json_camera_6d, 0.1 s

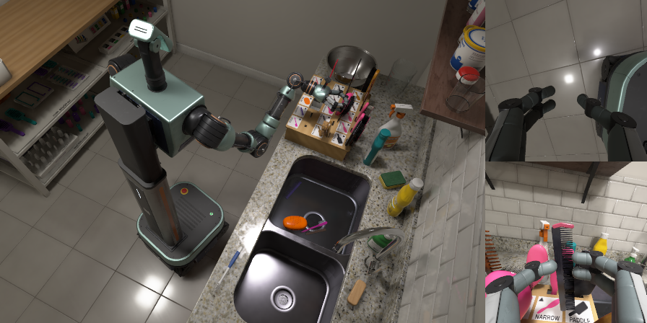R 431 -235 1408, 89 44 -13, -41 63 -66, 20, tips 0 -21 131, 12 16 131, -12 16 131. L -554 -5 2142, -9 42 90, 73 64 -23, 32, tips 0 25 145, 12 -24 147, -12 -23 146. Base. Camera 2193, 4 -55 -84
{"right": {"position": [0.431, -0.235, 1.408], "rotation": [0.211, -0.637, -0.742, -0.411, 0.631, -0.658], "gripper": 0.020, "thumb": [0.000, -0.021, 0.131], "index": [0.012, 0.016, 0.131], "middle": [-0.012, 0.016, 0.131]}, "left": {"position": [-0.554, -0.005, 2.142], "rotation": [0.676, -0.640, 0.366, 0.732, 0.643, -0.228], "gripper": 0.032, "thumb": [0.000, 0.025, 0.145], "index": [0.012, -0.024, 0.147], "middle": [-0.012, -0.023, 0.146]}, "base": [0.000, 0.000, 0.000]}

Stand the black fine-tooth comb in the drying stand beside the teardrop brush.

{"right": {"position": [0.418, -0.242, 1.446], "rotation": [0.050, -0.552, -0.832, -0.434, 0.738, -0.516], "gripper": 0.005, "thumb": [0.000, -0.012, 0.126], "index": [0.012, 0.009, 0.128], "middle": [-0.012, 0.008, 0.128]}, "left": {"position": [-0.554, -0.005, 2.142], "rotation": [0.676, -0.640, 0.366, 0.732, 0.642, -0.228], "gripper": 0.032, "thumb": [0.000, 0.025, 0.145], "index": [0.012, -0.024, 0.147], "middle": [-0.012, -0.024, 0.146]}, "base": [0.000, 0.000, 0.000]}
